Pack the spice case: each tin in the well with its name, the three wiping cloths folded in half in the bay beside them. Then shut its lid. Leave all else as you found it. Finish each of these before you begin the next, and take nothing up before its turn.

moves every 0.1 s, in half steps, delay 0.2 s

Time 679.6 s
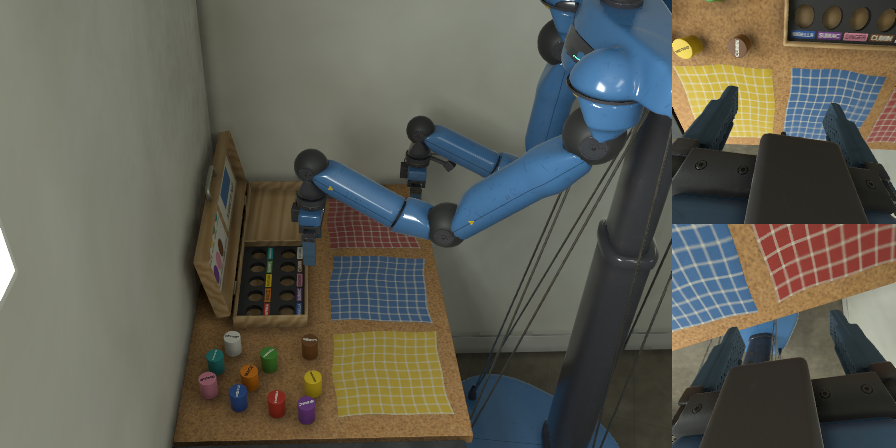C537 R557794671500600500511500599094e632758655 L488768587500600500511500599094e562733565

hold
E505510
E517535
E532565
E541586
E542587
E531565
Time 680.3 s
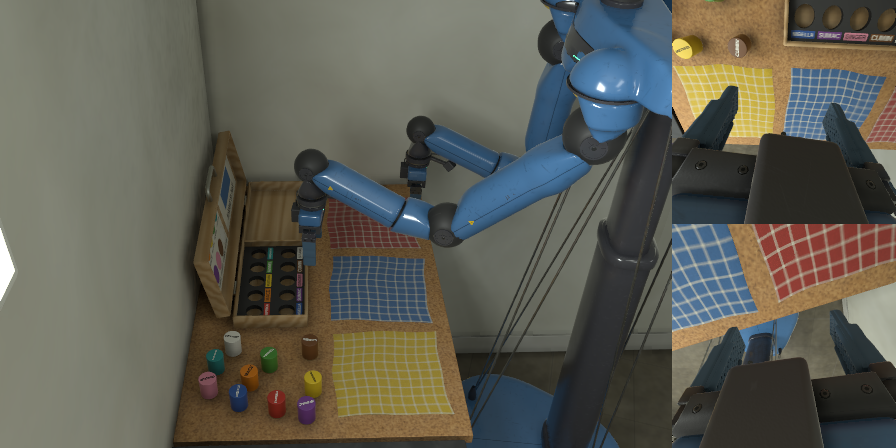C537 R557794671500600500511500599094e632758655 L488768587500600500511500599094e562733565

hold
hold
hold
hold
hold
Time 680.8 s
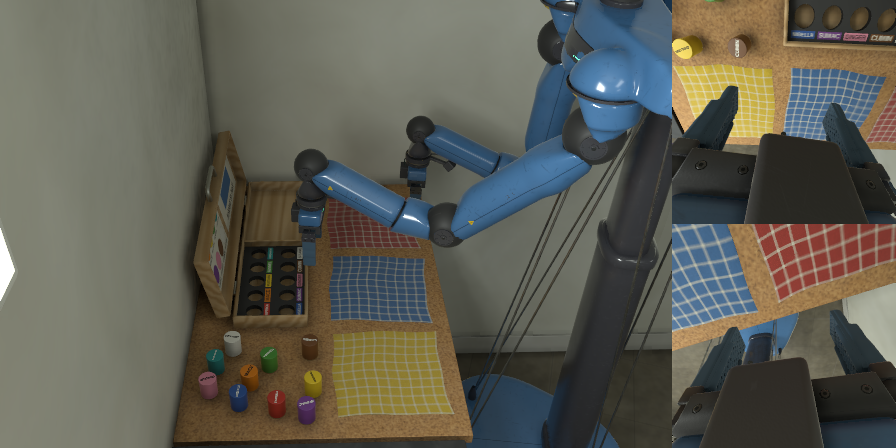C537 R557794671500600500511500599094e632758655 L488768587500600500511500599094e562733565

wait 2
B502498501
B507493504
B513485509
L496502504 B520478513
B525473516
B529469518
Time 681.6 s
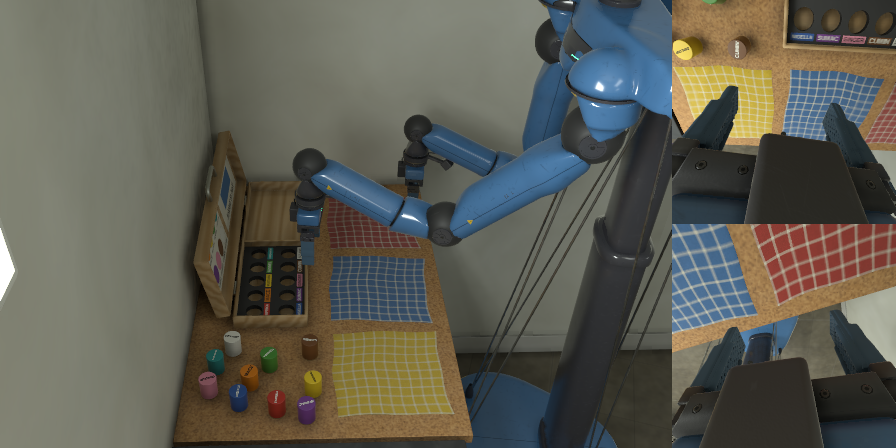C537 R553793673500600500509500600094e626758661 L486768587500600500509500600094e558733569

B531466520
B532466521
R502498498 B531467520
B529469518
B525473516
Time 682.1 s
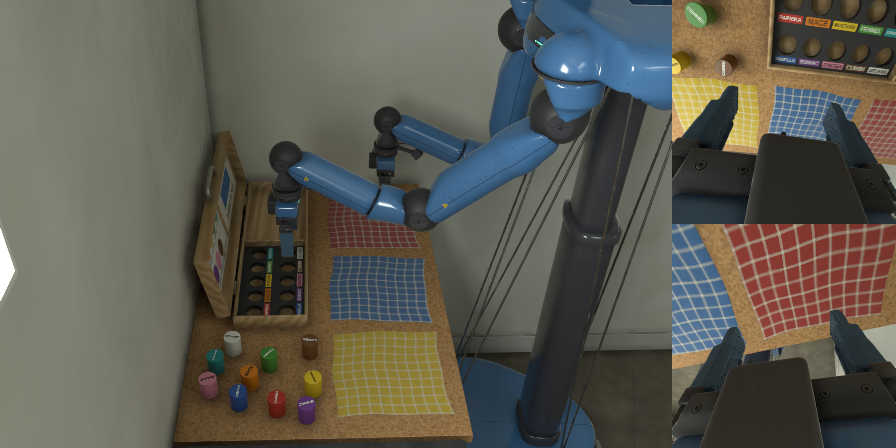C537 R532794686500600500501500600094e606758679 L471769596500600500502500600094e545733583

B520479513
B514485509
B508491505
hold
hold
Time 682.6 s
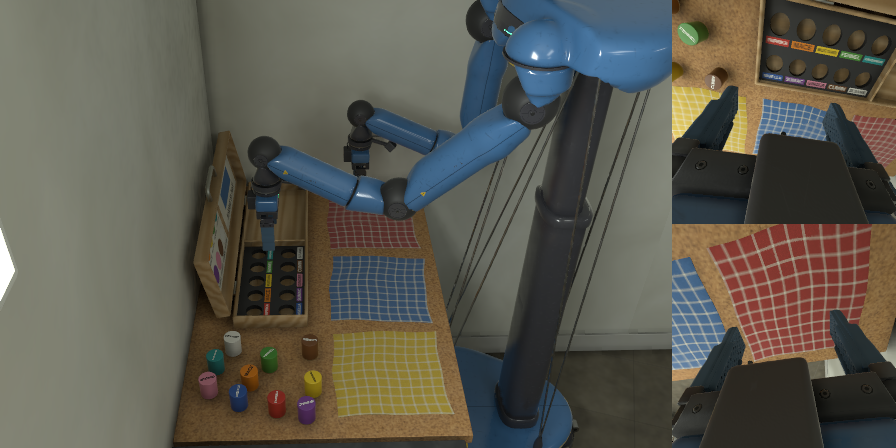C537 R517794694500600500496500600094e594758689 L461769601500600500497500600094e537733590

hold
hold
hold
hold
R496492502500500504500 L496496488500500502460
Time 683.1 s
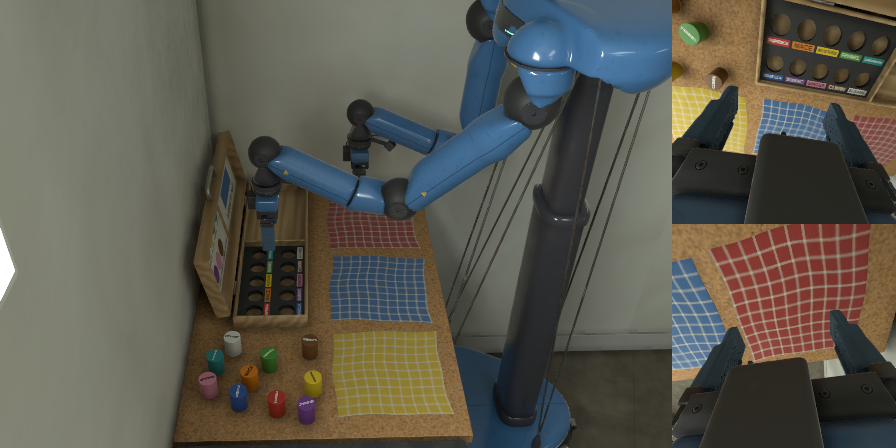C537 R518793693500600500496500600094e594758689 L462768600500600500497500600094e537733589

R494478500500500510500 L495492470500500506500
R490464498500500516500 L490488450500500510500
R486454500499500522500 L486484436500500514500
R480446501499500528500 L482480425499500518500
R476444501499500530500 L478480421499500518500
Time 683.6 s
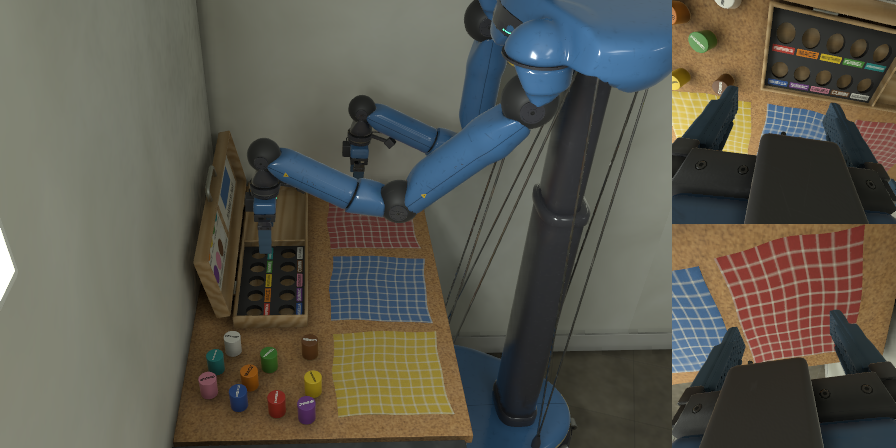C537 R515788694491600499496500600094e596758689 L459766593494600500497500600084e538734585

R476442501499500528500 L477478419499500518500
R478440503499500528500 L477478417497500518500
R478438501499500530500 L479480417497500518500
R480440501499500530500 L479478417499500520500
R480444501499500528500 L482480423499500518500
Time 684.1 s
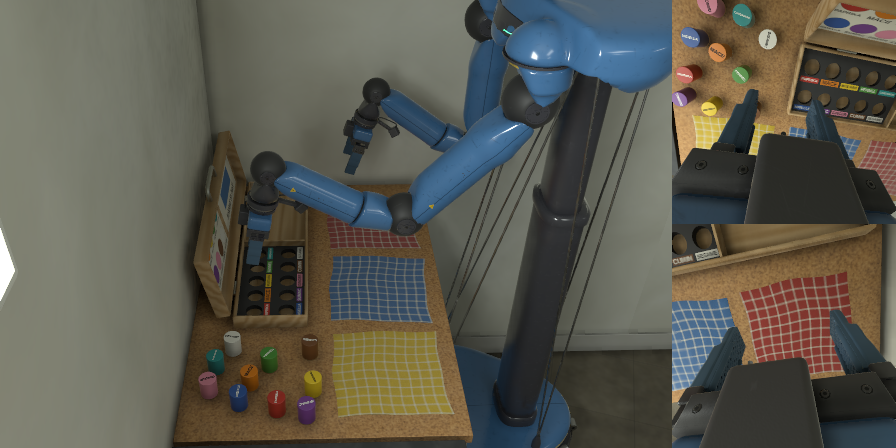C537 R509770694461592498496500600094e599757688 L453760568476597499497500600054e540736575

R482448501499500524500 L484482431499500516500
R486460502499500518500 L486484448500498512500
R490474502500500512500 L489490466498498508500
R496488500500500506500 L494496486
hold
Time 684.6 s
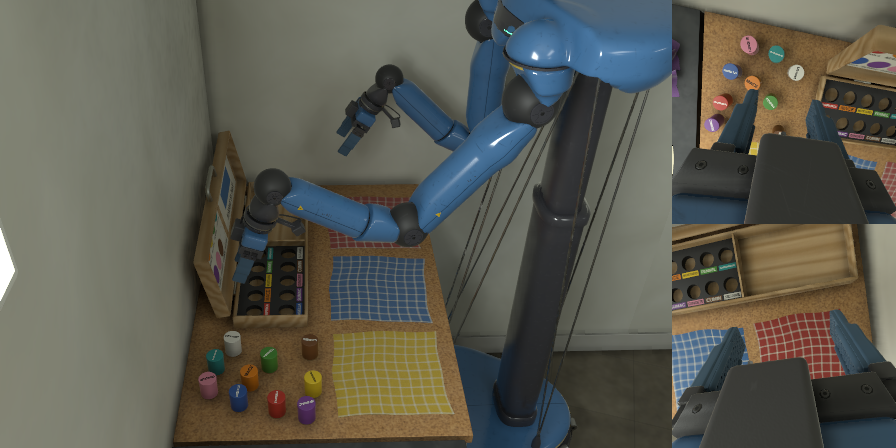C537 R505758694444583498496500600094e601757688 L449756552464593499496500600054e541735568

hold
L502498500
hold
R500500500
hold
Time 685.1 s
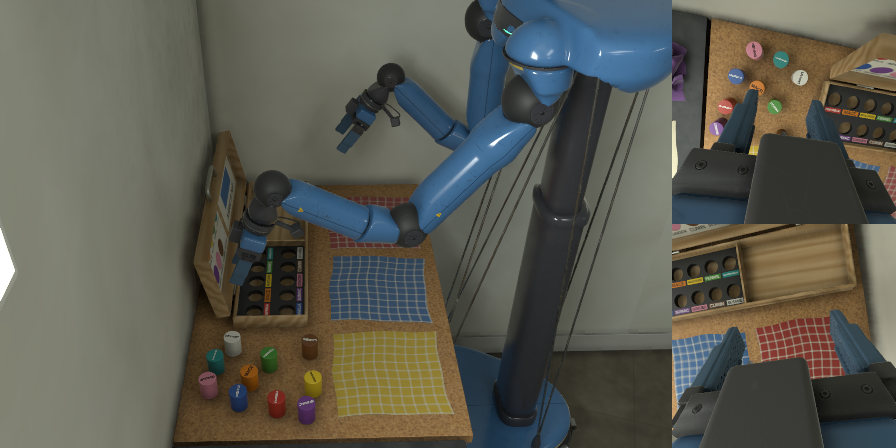C537 R504757694443582498496500600094e601757688 L448756551463593498496501600054e541735568

L502500498
hold
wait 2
R500502500 L500502500
R500510500e502512500 L500510500e500512500
R502524500e502526500 L500522500e500524500
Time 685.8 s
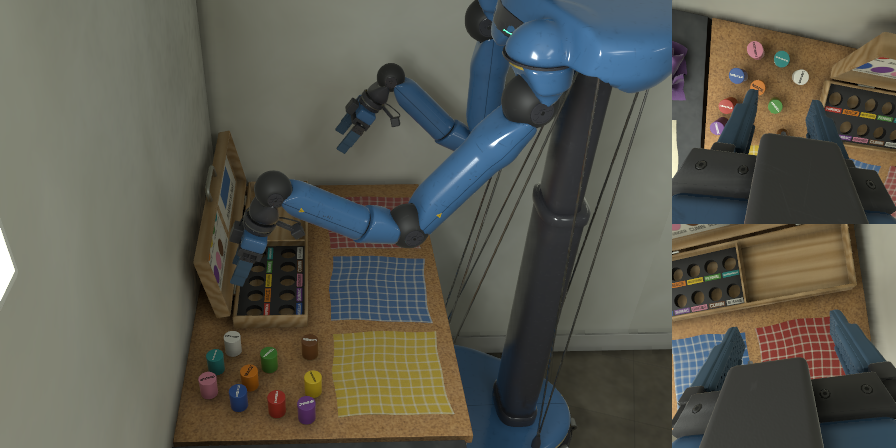C537 R504758694443582498496500600094e601757688 L449756550463593498496501600054e541736568

R500534500e500536500 L500534500e500536500
R500542500e504538500 L500544500e502540500
R500550500e510538498 L500550500e504542500
R500546500e506538498 L500544500e502540500
R500538500e502540500 L500538500e500540500
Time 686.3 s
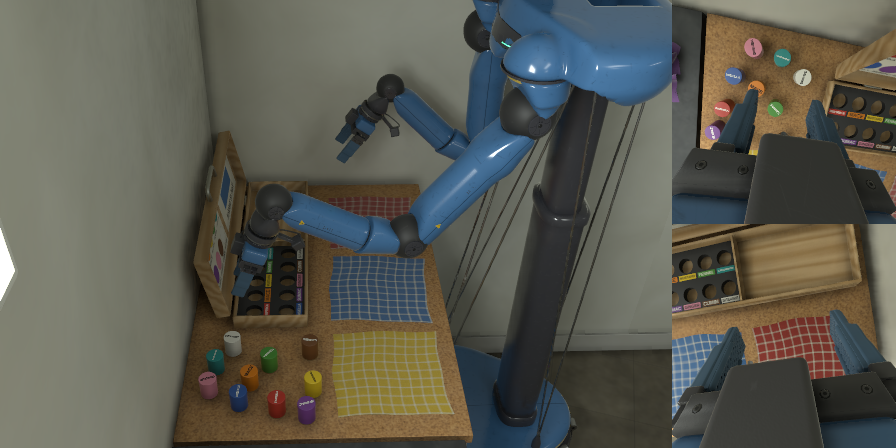C537 R504768694443582498496500600094e602766688 L448766550463593498496501600054e541745568

R502536500e500540500 L500538502e500540500
R500540500e502540500 L500540502e500540500
R500538500e500540500 L502538500e500540498
R500536500e500540500 L502536500e500540498
R500538500e500540500 L500538500e500540498
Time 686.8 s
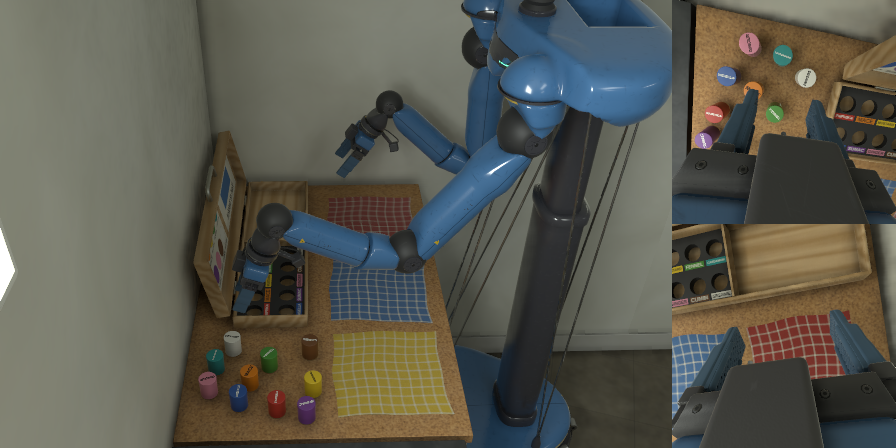C537 R504780694443582498496500600094e603777688 L449779551463593498496501600054e541756568

R500538500e500540500 L500538500e500540498
R500538500e500540500 L500536500e500540498
R500538500e500540500 L500538500e500540498
R500538500e502540500 L500540500e500540498
R502538500e502540500 L500540500e500540498
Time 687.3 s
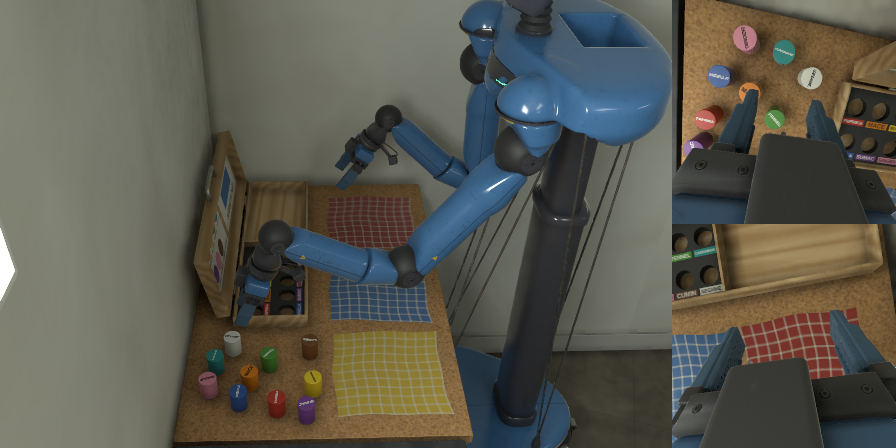C537 R504791694443582498496500600094e602788688 L448790551463593498496501600054e541767568

R502536500e498540500 L500536500e500540498
R500528500e492542502 L500526500e496538498
R500516500e492528502 L500514500e496526498
hold
hold
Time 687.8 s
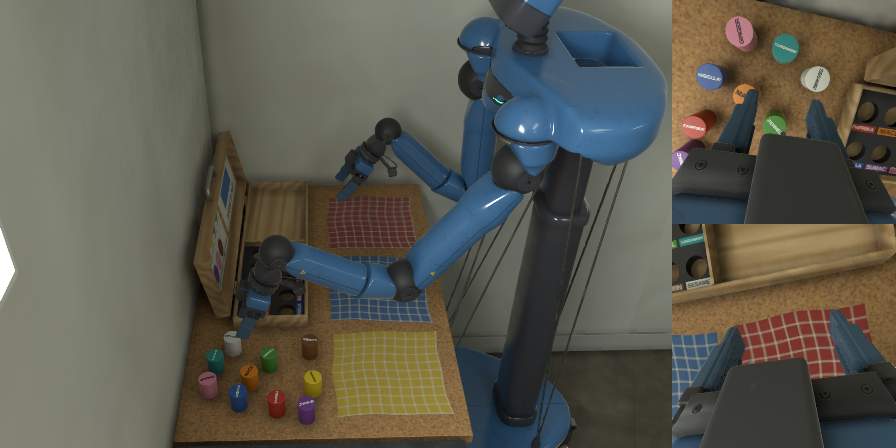C537 R504799694443582498496500600094e601799688 L448797551463593498496501600054e541777568

L502500500
hold
hold
L488508500
L476516497
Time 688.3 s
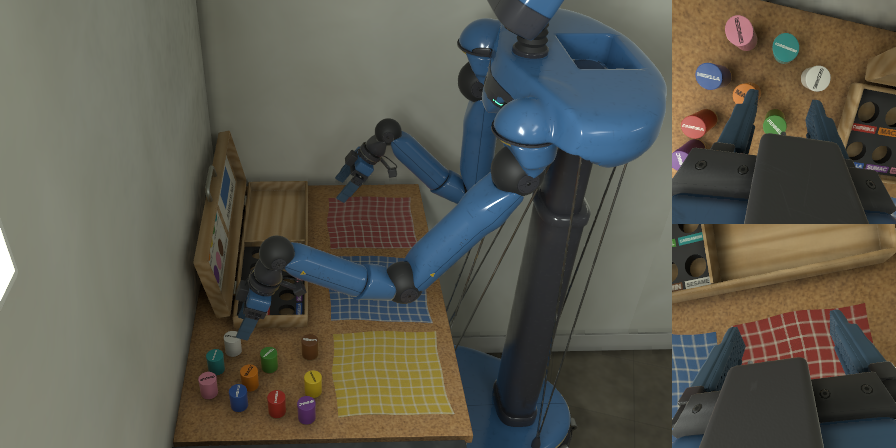C537 R504799694443582498496500600094e601798688 L449797551463593498496501600054e541777568

L462522497
L450530494502502500500
L444534494
L446536494500500502500
L454542497
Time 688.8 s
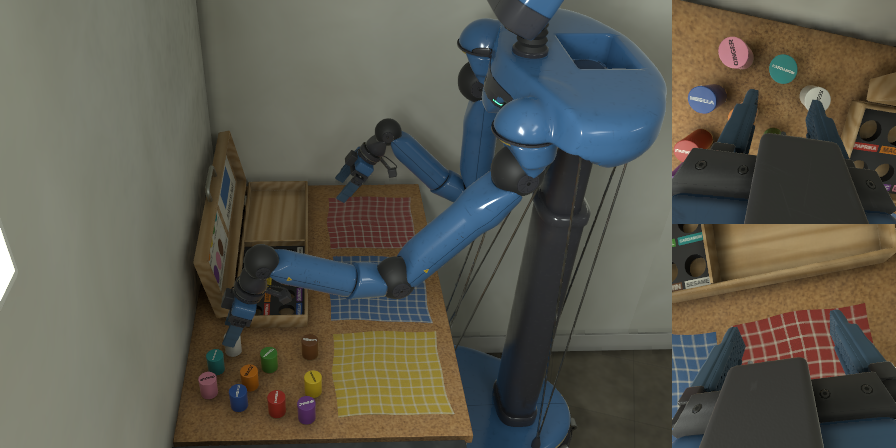C537 R504799694443582498496500600094e601798688 L437804549463593499497500600054e534770567

L466548497
L482542497
L494530500
L500516500
L500506500
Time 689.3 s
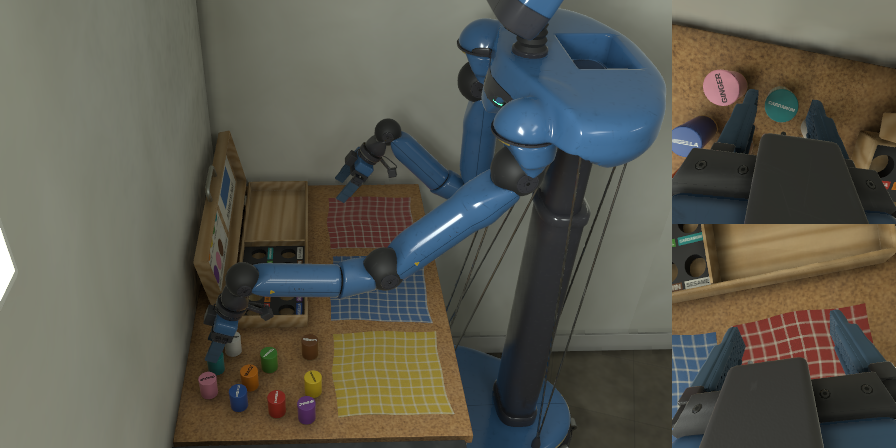C537 R504799694443582498496500600094e601799688 L429815549463593499497500600054e529765566

hold
hold
L500506500
L502514500
L502520500
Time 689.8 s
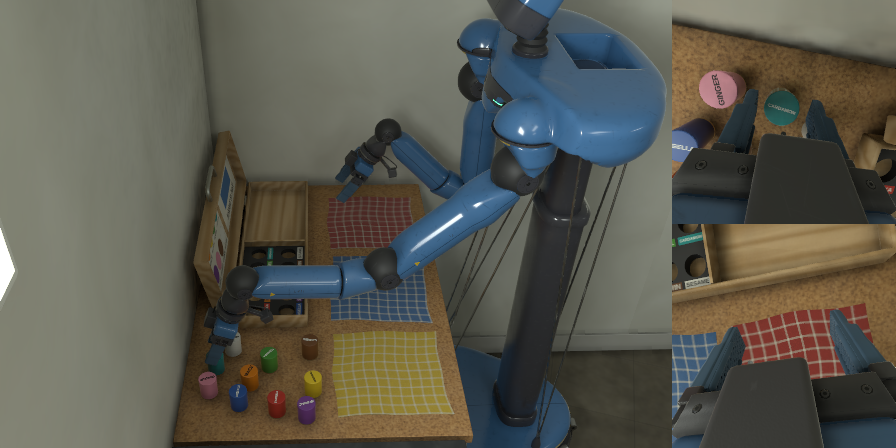C537 R504799694443582498496500600094e601798688 L429817549462593499497500600054e529765566

L500522500
L500520498
L500516498
L500508500
hold
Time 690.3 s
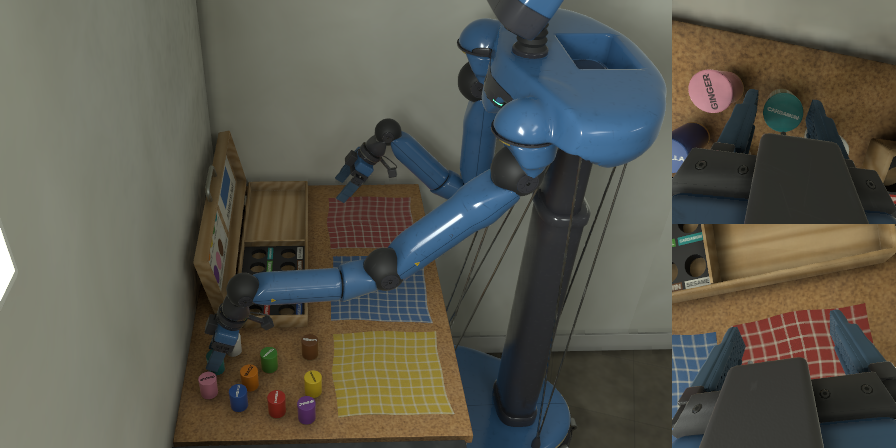C537 R504799694443582498496500600094e601799688 L429822549462593499497500600054e530765566

hold
L502500500500500500496
hold
L500500500502500500496
hold
L500498500500500500496
hold
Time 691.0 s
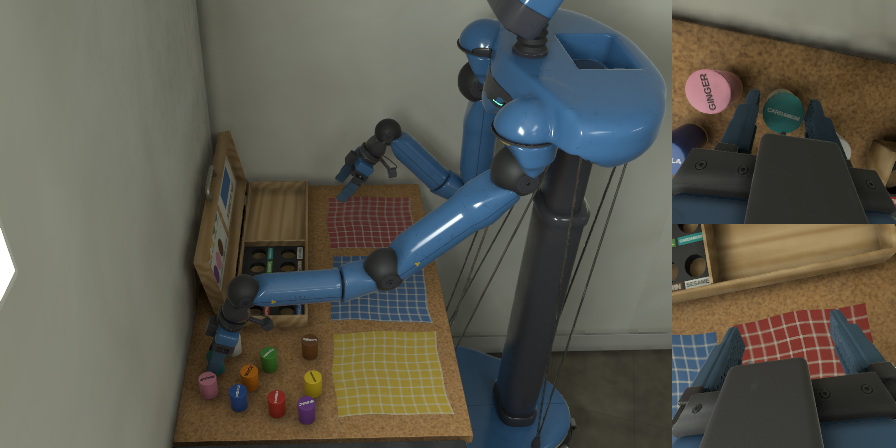C537 R504799694443582498496500600094e601798688 L429822549462593500497499600050e530765566

L500500500500500500496
hold
hold
L500498500500500500496
hold
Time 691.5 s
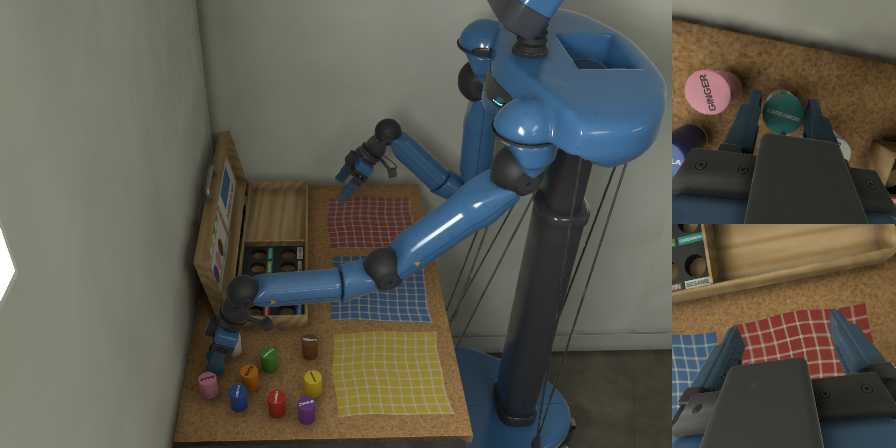C537 R504799694443582498496500600094e601798688 L429822549462593500497499600046e529765566

L500498500500500500496
L502500500
L502500500500500500496
hold
L500500500500500500496
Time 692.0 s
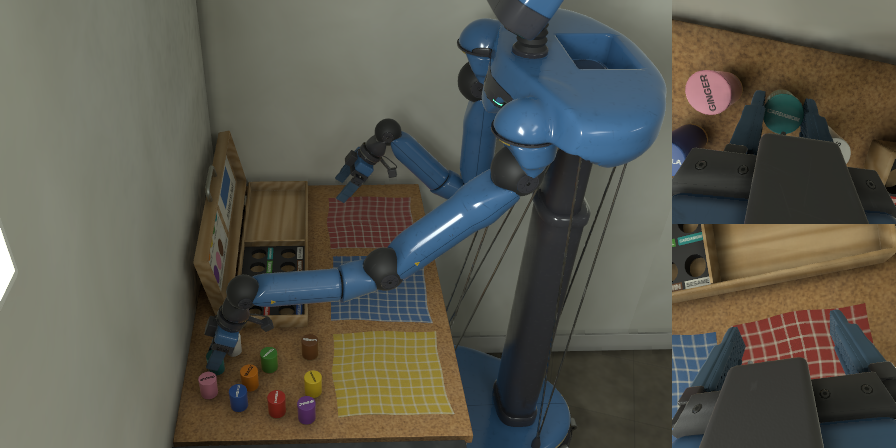C537 R504799694443582498496500600094e601798688 L429822549462593500497499600040e530765566

L500500500500500500505
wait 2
L500490500
L500478500
L500464500
L500450500
L502438502
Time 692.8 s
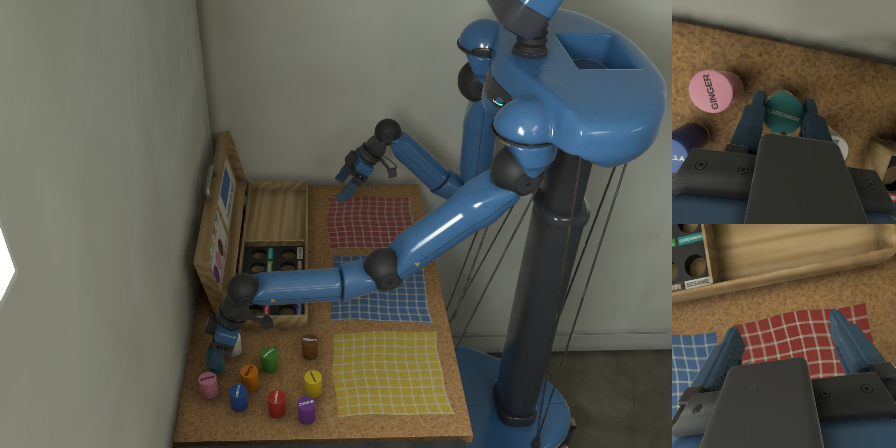C537 R504799694443582498496500600094e601799688 L429819549463593500497499600039e530765566

L508434506
L529450527
L550474550
L562490562
L562498566
